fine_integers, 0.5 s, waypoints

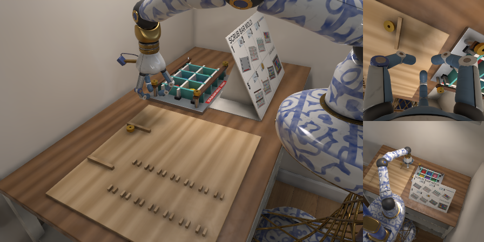R 615 87 95, 1 1 -100, -13 -99 -1, 35, tips 0 -26 132, 22 13 133, -22 12 133. Base. Camera 170 684 522, 40 -70 -59, -87 -48 -2
61468,8672,9543,-31293,2064,-76,3464,0,-2554,13243,2201,1304,13290,-2154,1238,13262,0,0,0

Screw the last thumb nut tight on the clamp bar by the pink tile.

64077,18736,6444,-31319,83,-89,3474,0,-2558,13235,2149,1234,13277,-2168,1236,13255,-2,9,3
